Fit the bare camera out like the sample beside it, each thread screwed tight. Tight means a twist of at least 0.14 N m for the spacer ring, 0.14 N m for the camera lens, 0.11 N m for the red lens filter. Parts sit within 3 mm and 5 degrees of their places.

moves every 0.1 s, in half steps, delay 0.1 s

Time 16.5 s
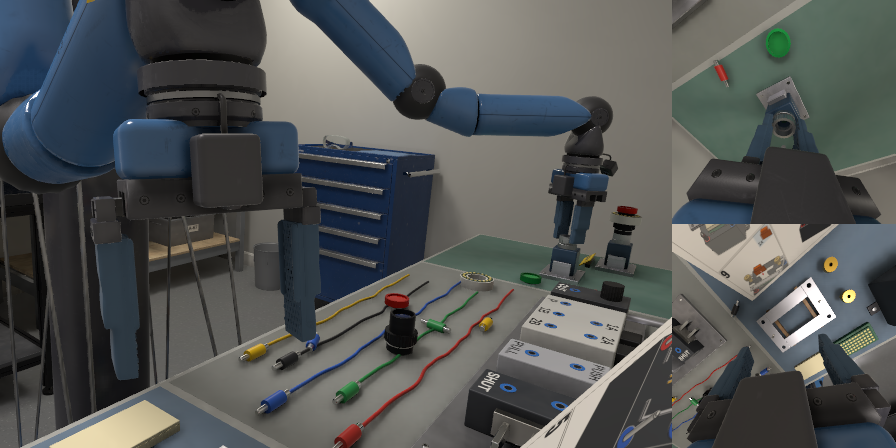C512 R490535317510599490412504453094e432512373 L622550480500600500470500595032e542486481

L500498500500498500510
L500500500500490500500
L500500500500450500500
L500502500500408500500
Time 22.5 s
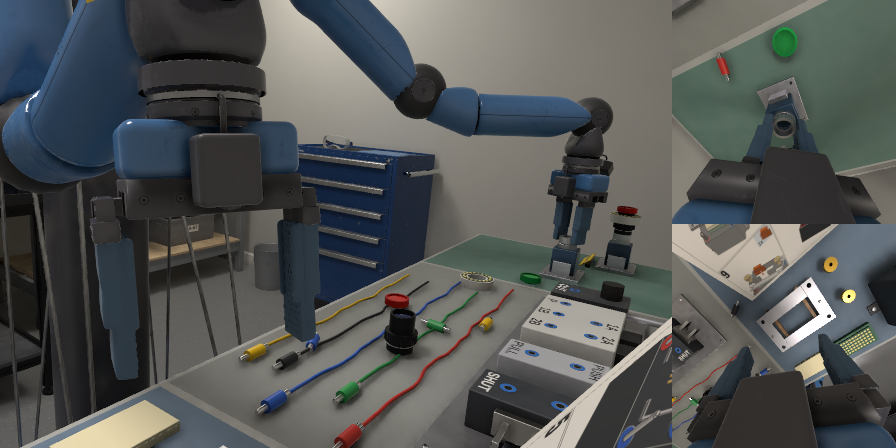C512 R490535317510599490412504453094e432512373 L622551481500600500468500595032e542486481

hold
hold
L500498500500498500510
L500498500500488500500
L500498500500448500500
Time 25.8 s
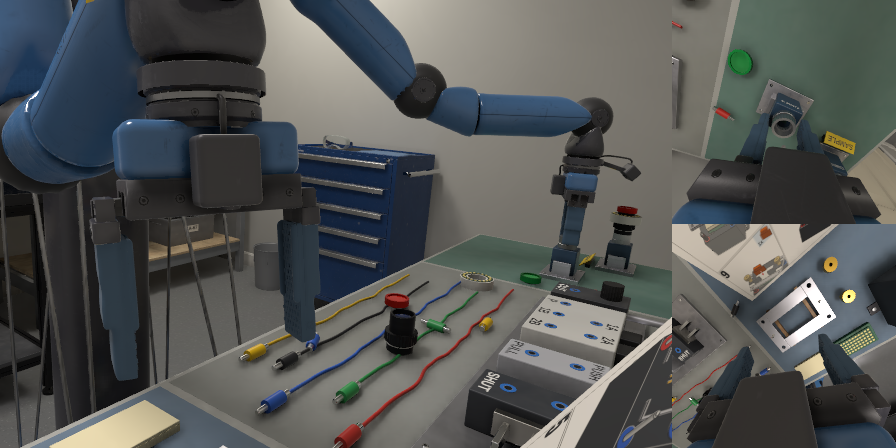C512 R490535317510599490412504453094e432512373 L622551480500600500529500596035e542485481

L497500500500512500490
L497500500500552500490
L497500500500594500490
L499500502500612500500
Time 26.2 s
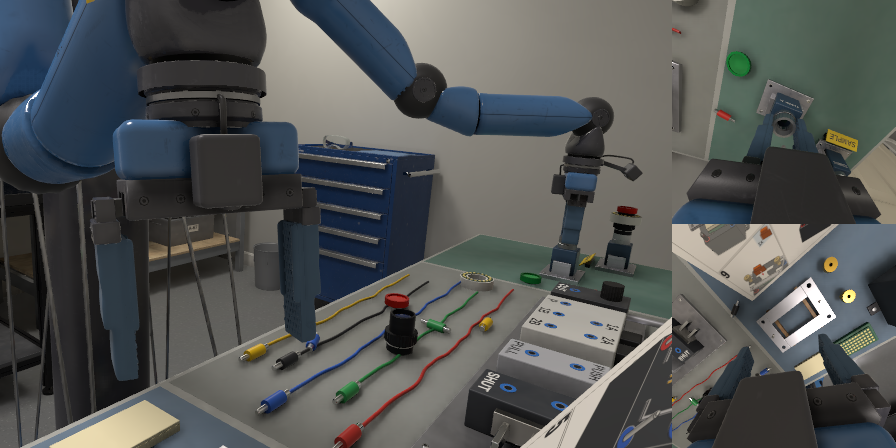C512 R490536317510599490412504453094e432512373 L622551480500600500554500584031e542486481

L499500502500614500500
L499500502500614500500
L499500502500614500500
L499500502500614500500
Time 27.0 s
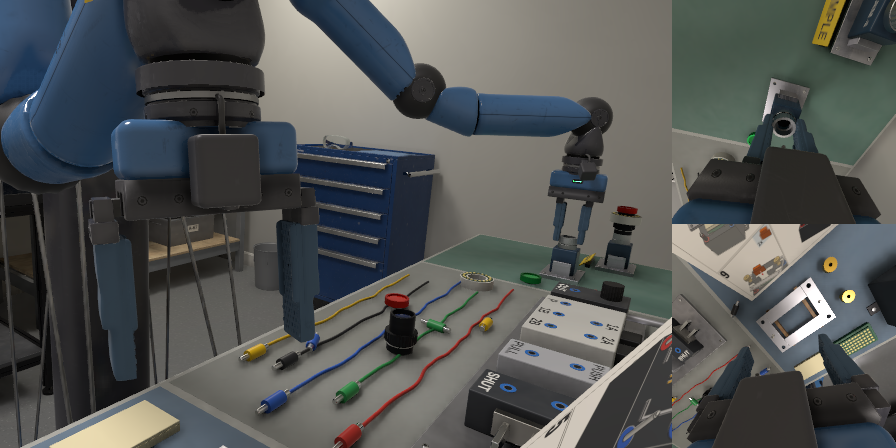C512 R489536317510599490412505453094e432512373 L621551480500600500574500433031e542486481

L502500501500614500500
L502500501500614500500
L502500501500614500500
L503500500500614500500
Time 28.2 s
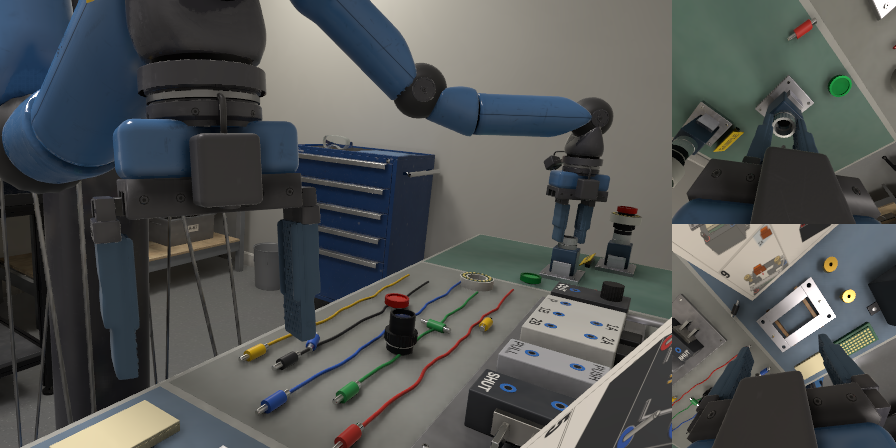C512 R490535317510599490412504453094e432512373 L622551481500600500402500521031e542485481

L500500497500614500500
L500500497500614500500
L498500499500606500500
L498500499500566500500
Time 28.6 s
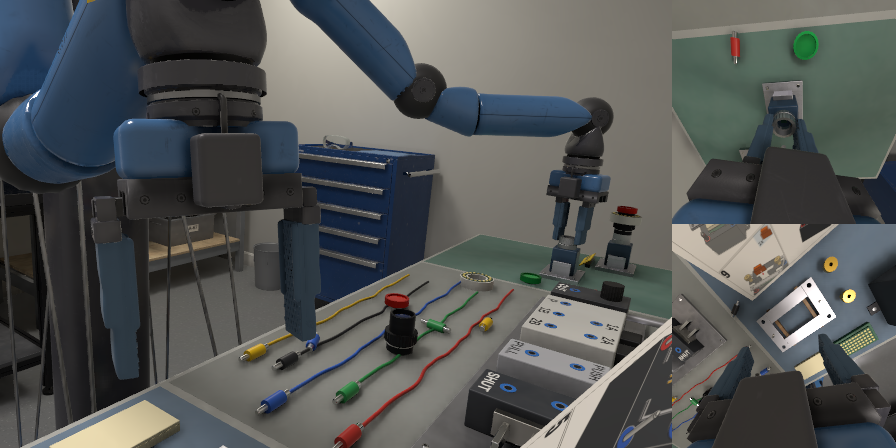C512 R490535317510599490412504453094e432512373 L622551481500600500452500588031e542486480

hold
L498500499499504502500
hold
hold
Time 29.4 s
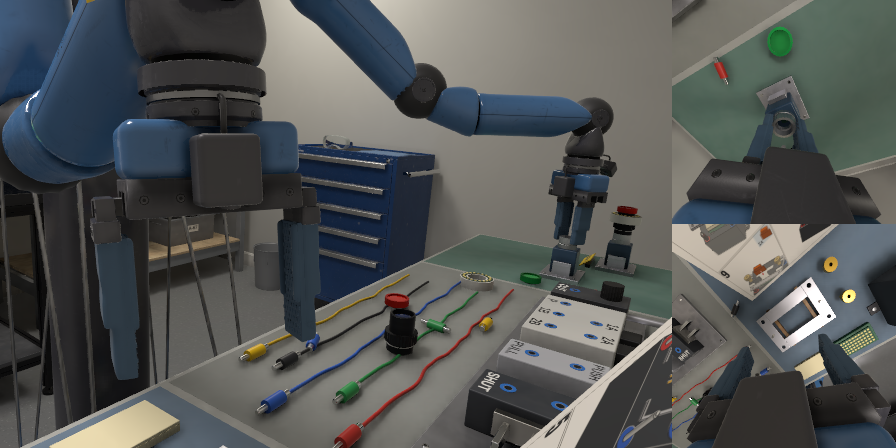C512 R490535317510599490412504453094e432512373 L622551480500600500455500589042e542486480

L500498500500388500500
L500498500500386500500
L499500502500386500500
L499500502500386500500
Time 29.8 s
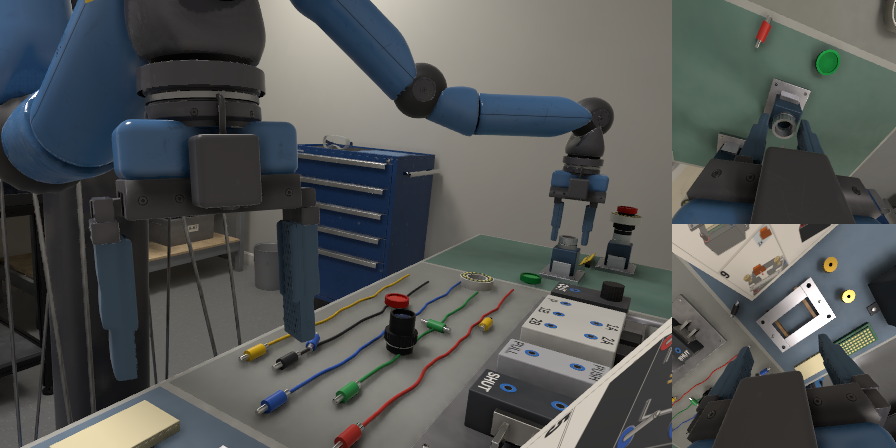C512 R490535317510599490412504453094e432512373 L622551480500600500403500524042e542486480

L500500500500386500500
L500498500500386500500
L500498500500386500500
L500500500500386500500
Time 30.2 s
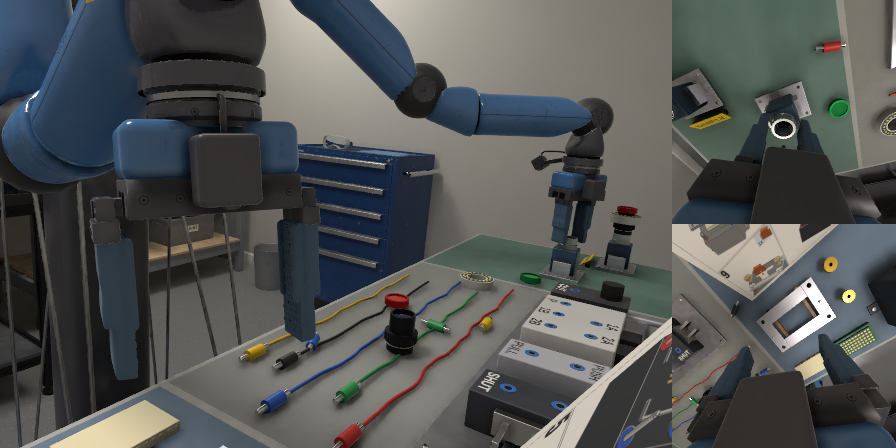C512 R490535317510599490412504453094e432512373 L622551480500600500419500441042e542486481

L500500500500386500500
L500498500500386500500
L500498500501386498500
L500500500501386498500
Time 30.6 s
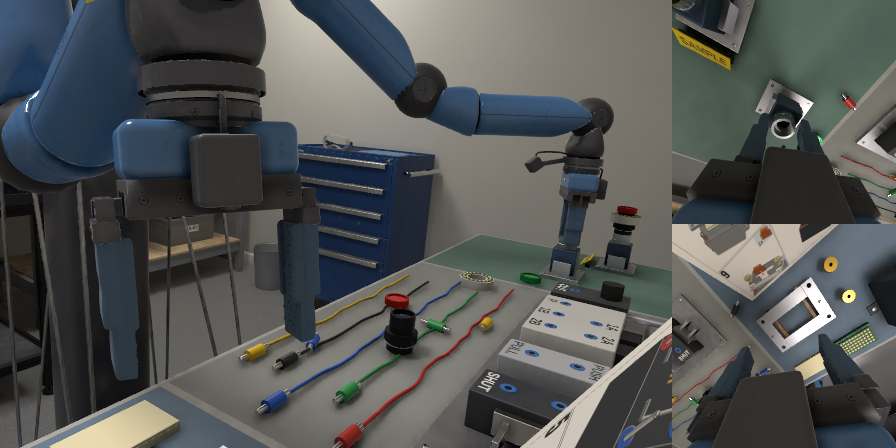C512 R490535317510599490412504453094e432512373 L622551480500600500493500400042e542486480

L499500502500386500500
L499498502500386500500
L500500500498386499500
L500500500498386499500
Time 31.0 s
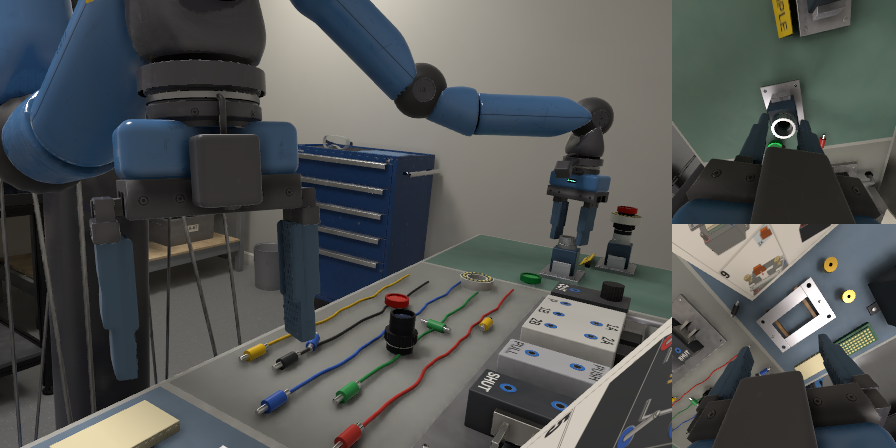C512 R490535317510599490412504453094e432512373 L622551480500600500572500430042e542486480

L500500500500386500500
L500498500500386500500
L498498499500386500500
L500500500500386500500
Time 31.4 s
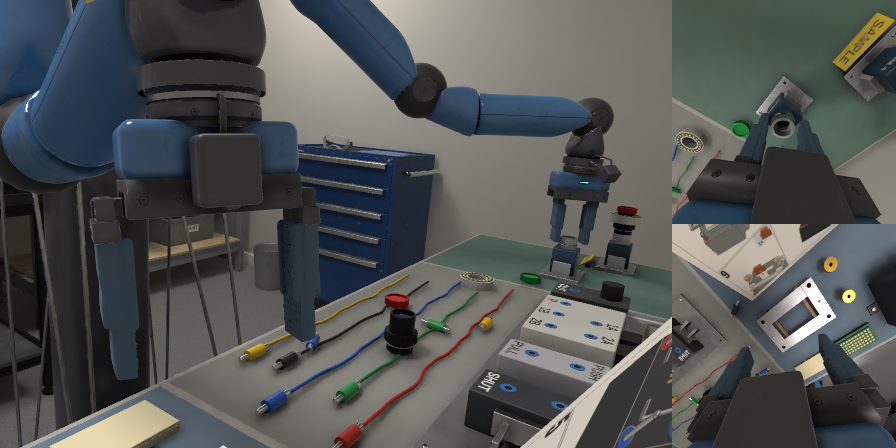C512 R490535317510599490412504453094e432512373 L622551480500600500599500510042e542486481

L500500500500386500500
L500498500500386500500
L500498500501386498500
L500500500501394498460
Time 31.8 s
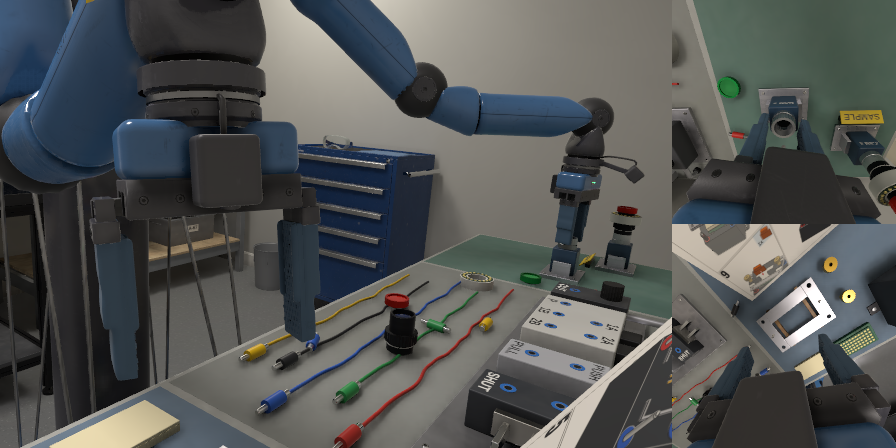C512 R490535317510599490412504453094e432512373 L622551480500600500556500583042e542485480

L500500500500434500460
L499500502500476500460
L499498502500498500500
L499500502500512500490
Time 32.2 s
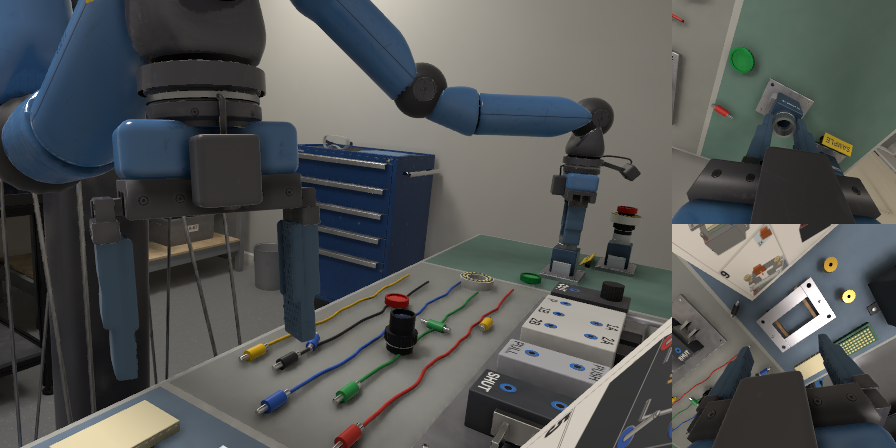C512 R490536317510599490412504453094e432512373 L622551480500600500530500596031e542485480

L498500499500552500490
L500500500500594500490
L499500502500612500500
L499500502500614500500
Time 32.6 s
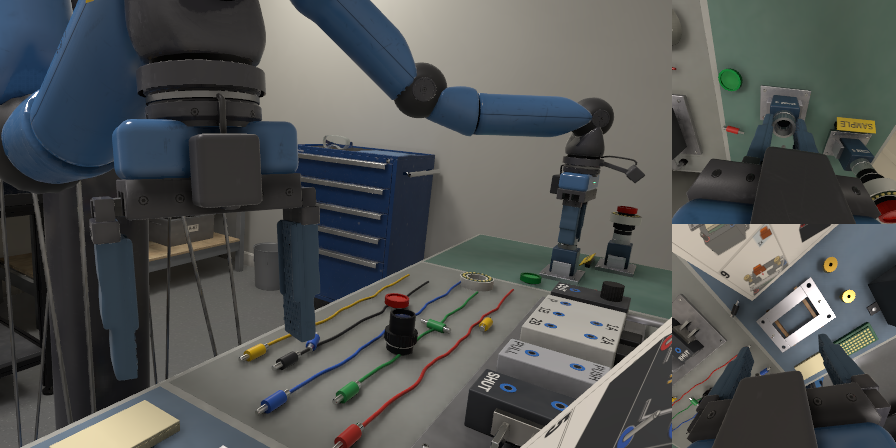C512 R490535317510599490412504453094e432512373 L622551480500600500578500562031e542486480

L499500502500614500500
L499500502500614500500
L500500500500614500500
L502500501500614500500
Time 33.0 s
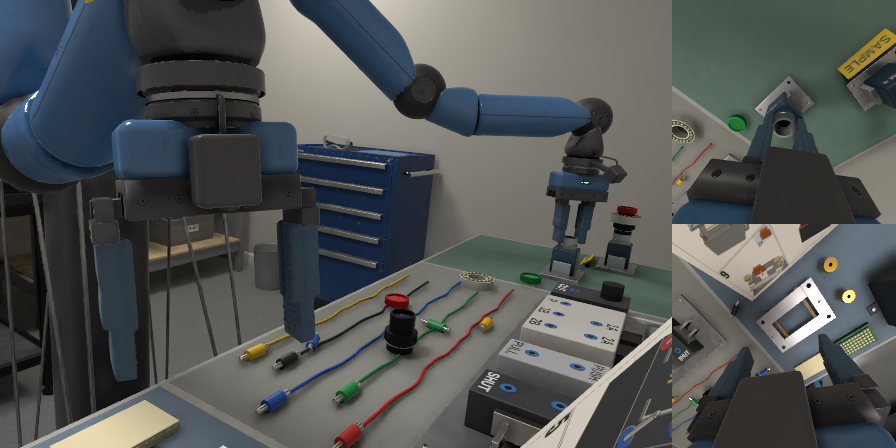C512 R490536317510599490412504453094e432512373 L622551480500600500598500480031e542486481

L502500501500614500500
L502500501500614500500
L502500501502614501500
L502500501502614501500
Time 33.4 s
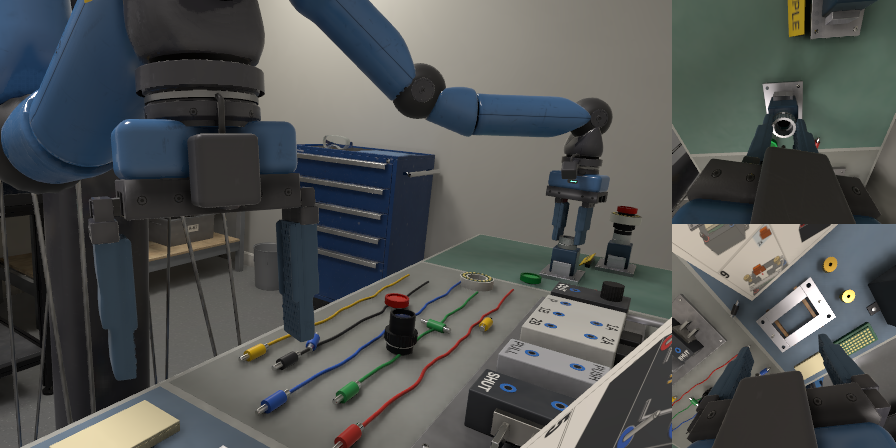C512 R489535317510599490412505453094e432512373 L621551480500600500548500412031e542486481

L502500501500614500500
L502500501500614500500
L503500500500614500500
L503500500500614500500
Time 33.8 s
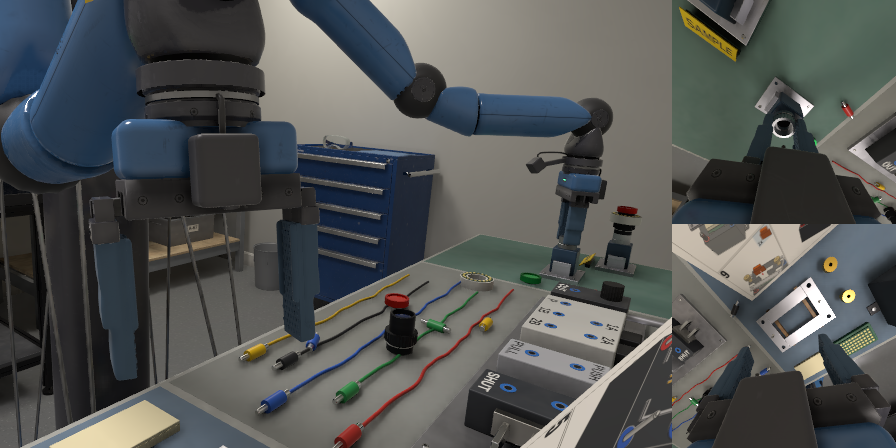C512 R489535317510599490412505453094e432512373 L621551481500600500464500407031e542486481

L503500500500614500500
L501500498500614500500
L501500498500614500500
L501500498500614500500
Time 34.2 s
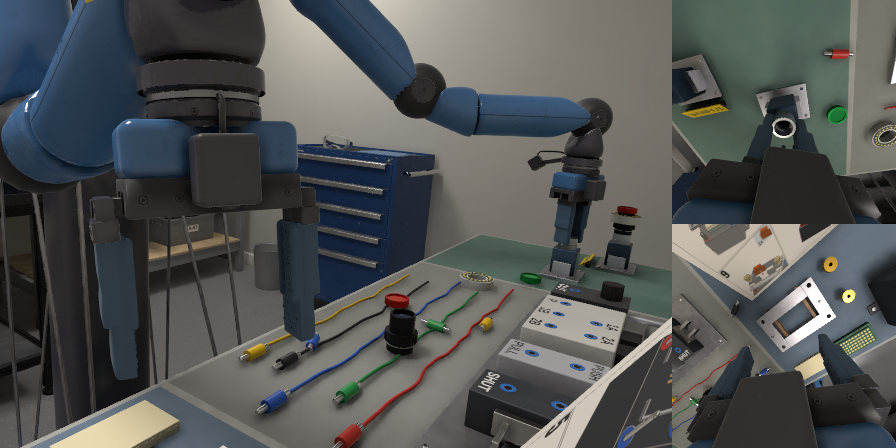C512 R490535317510599490412504452094e432512373 L622551481500600500406500467031e542486481

L501500498500616500500
L501500498499614502500
L501500498499614502500
L500500500500614500500
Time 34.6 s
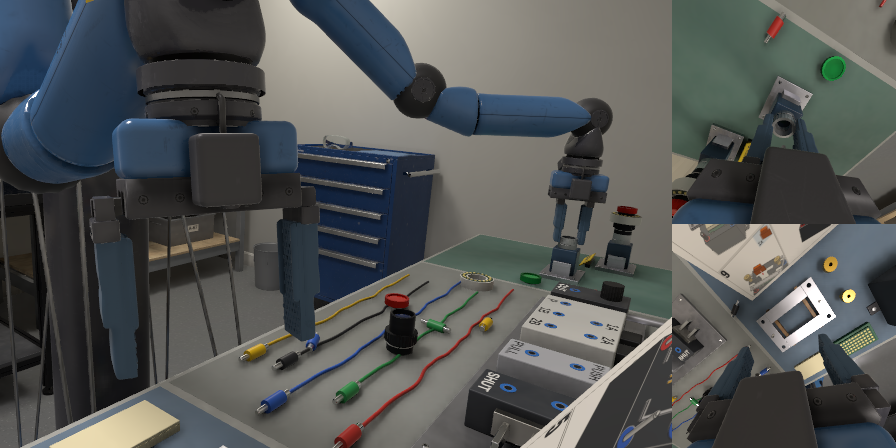C512 R490535317510599490412504453094e432512373 L622551481500600500414500551031e542485481

L498500499500614500500
L498500499500606500500
L498500499500566500500
L498500499500524500500
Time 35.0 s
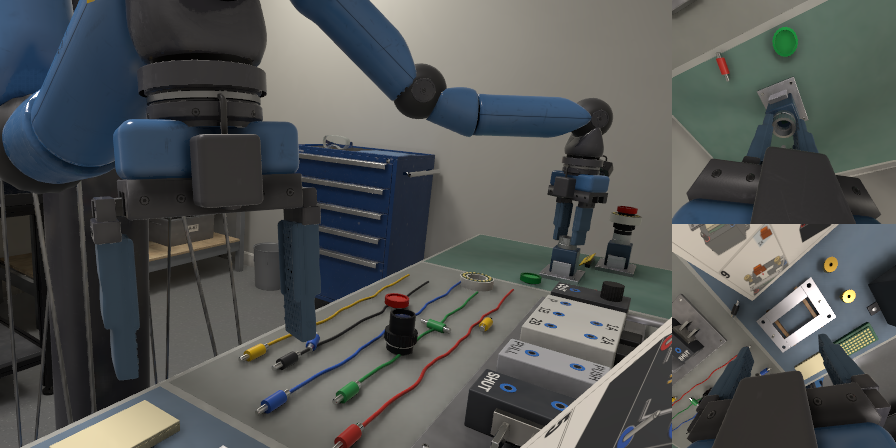C512 R490535317510599490412504453094e432512373 L622551481500600500468500595031e542486481

hold
hold
L498500499500498500511
L498500499500488500500
L498500499500448500500
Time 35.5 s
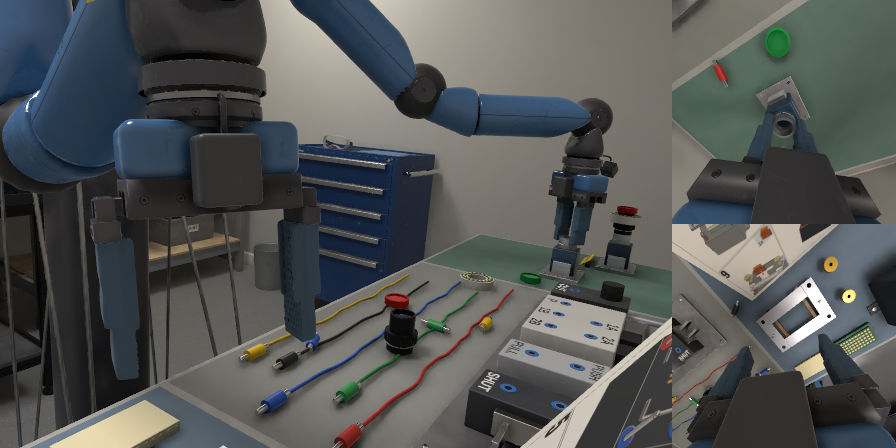C512 R490535317510599490412504453094e432512373 L622551481500600500469500595031e542486481

L498500499500408500500
L500498500500388500500
L502498501500384500500
L502498501500384500500
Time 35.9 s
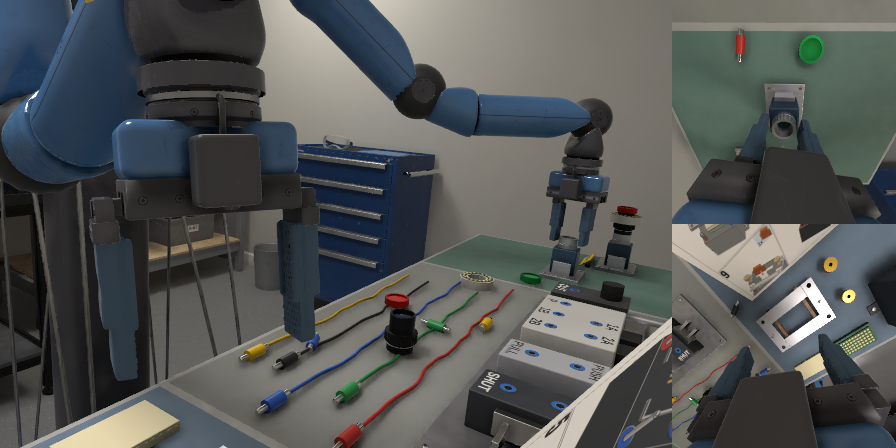C512 R490536317510599490412504453094e432512373 L622551480500600500415500553042e542486481

L499500502500384500500
L499500502500384500500
L500500500500384500500
L500498500500386500500
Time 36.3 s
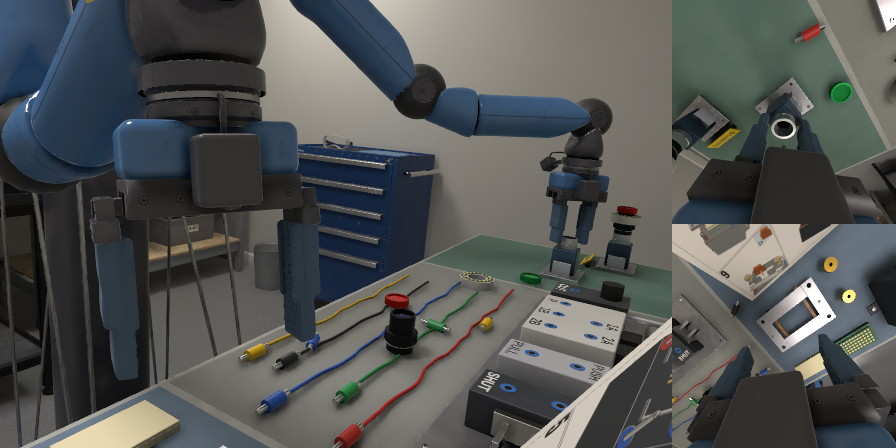C512 R490535317510599490412504453094e432512373 L622551481500600500405500468042e542486481

L500498500500386500500
L500500500500384500500
L500500500500384500500
L500498500500386500500
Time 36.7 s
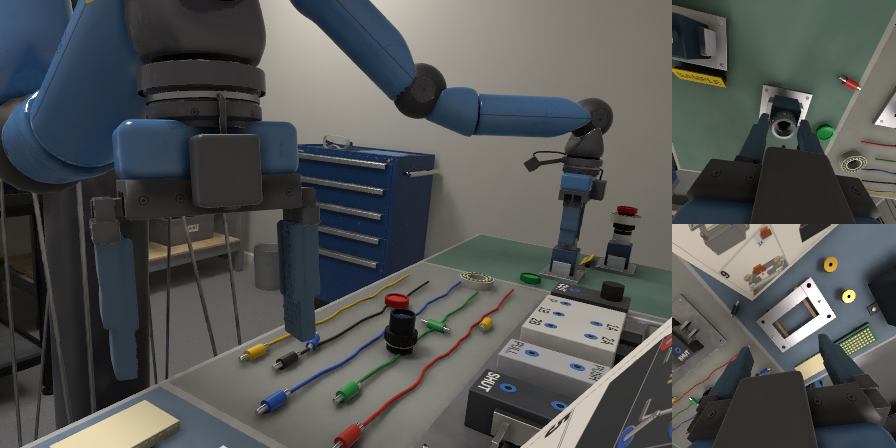C512 R490535317510599490412504453094e432512373 L622551480500600500465500407042e542486480

L500498500500386500500
L498500499500384500500
L500500500500384500500
L499498502498384499500
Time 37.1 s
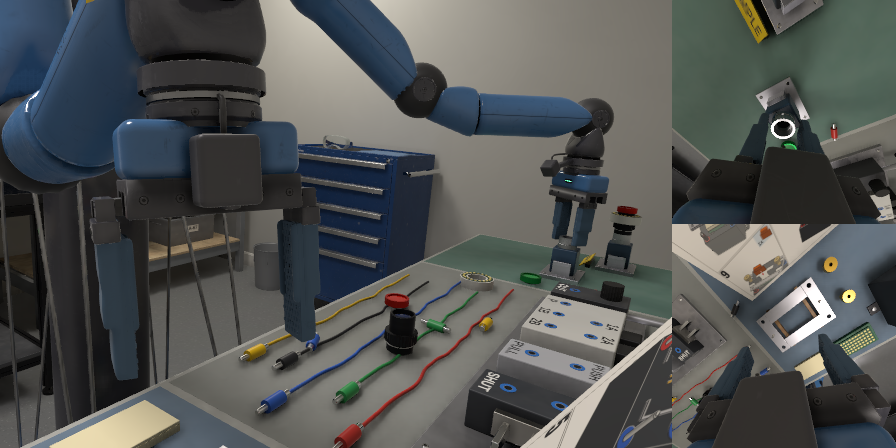C512 R490535317510599490412504453094e432512373 L622551480500600500549500413042e542485480

L499498502498384499500
L500500500500384500500
L500500500500394500460
L500500500500432500460
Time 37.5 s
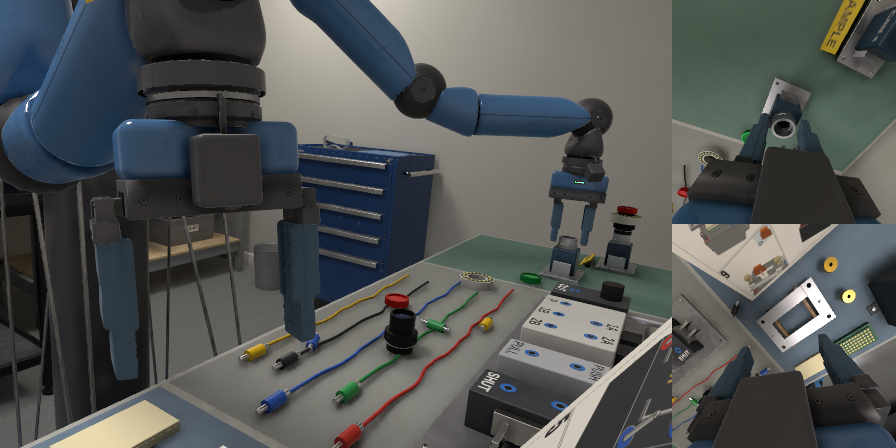C512 R490535317510599490412504453094e432512373 L622551480500600500598500482042e542486481

L500500500500474500460
L500498500500498500500
L500498500501514498468
L500498500500552500500
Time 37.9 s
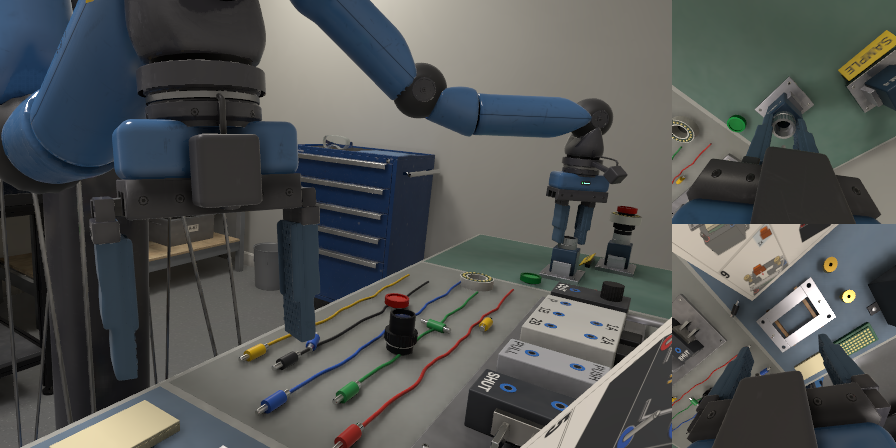C512 R490535317510599490412504453094e432512373 L622551480500600500600500501031e542486481

L500498500500592500500
L500498500500612500500
L500498500500614500500
L500498500500614500500
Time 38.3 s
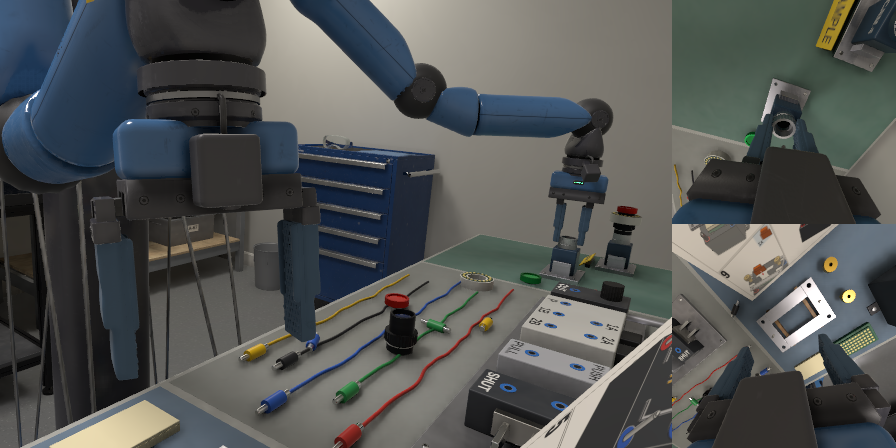C512 R490535317510599490412504453094e432512373 L622551480500600500577500437031e542486481

L500498500500614500500
L500498500500614500500
L500498500500614500500
L500498500500614500500
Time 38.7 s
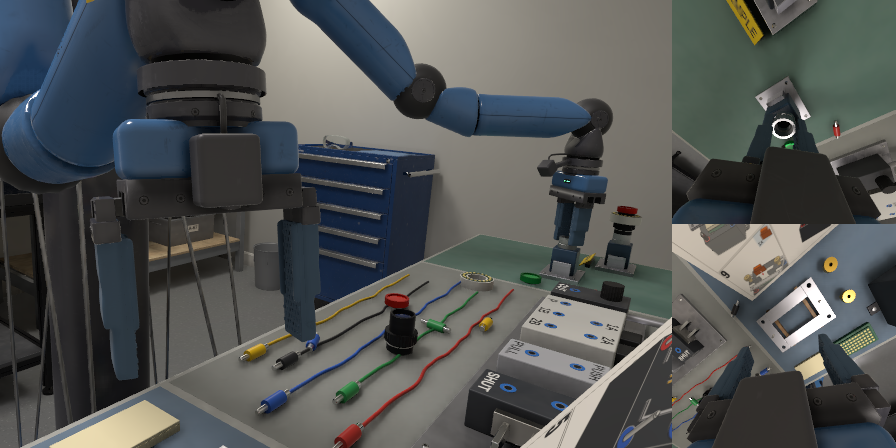C512 R490535317510599490412504453094e432512373 L622551480500600500502500400031e542486481

L500498500500614500500
L500498500500616500500
L500498500500614500500
L500498500500614500500
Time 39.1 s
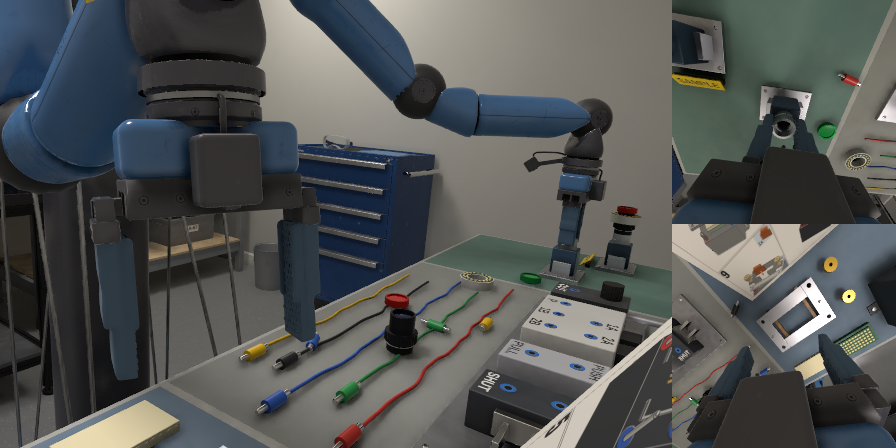C512 R490535317510599490412504453094e432512373 L622551480500600500424500435031e542486481

L500498500500616500500
L500498500500618500500
L502500501500616500500
L502500501500616500500
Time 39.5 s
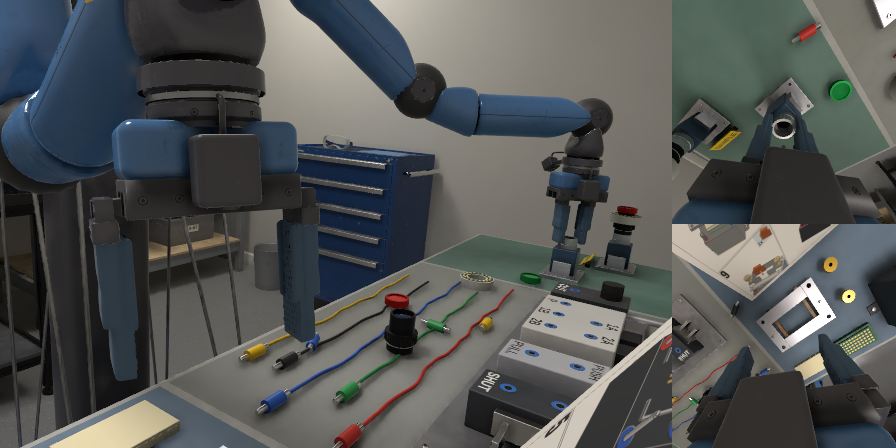C512 R490535317510599490412504453094e432512373 L622551480500600500401500515032e542485481

L500500500501608498500
L500500500500568500500
L500500500500526500500
hold
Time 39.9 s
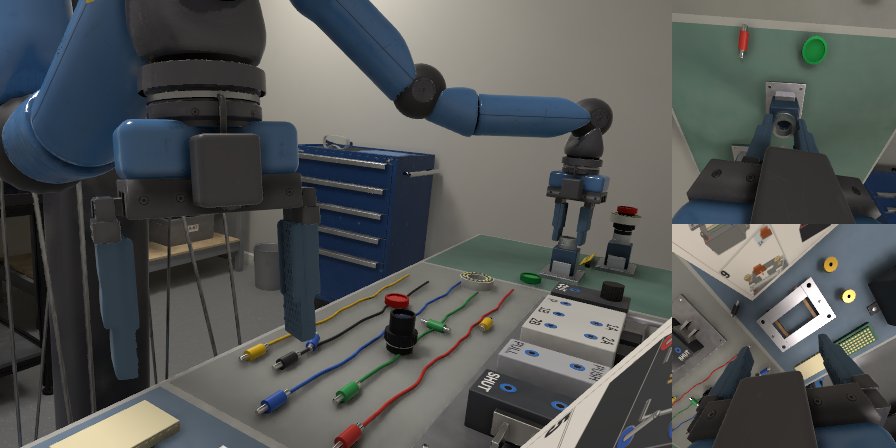C512 R490535317510599490412504453094e432512373 L622551481500600500428500570032e542486481

hold
L500500500500502500515
hold
hold
hold
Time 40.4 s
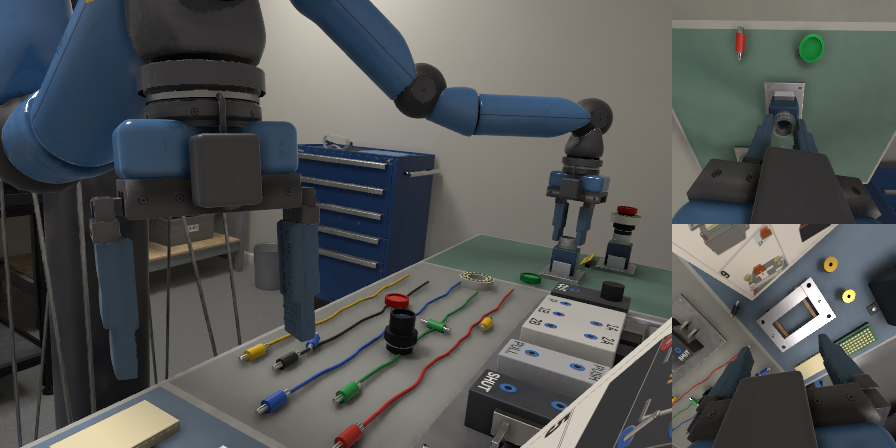C512 R490535317510599490412504453094e432512373 L622551481500600500429500570040e542486481

hold
hold
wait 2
L489488491500492500500
L478478477500482500515
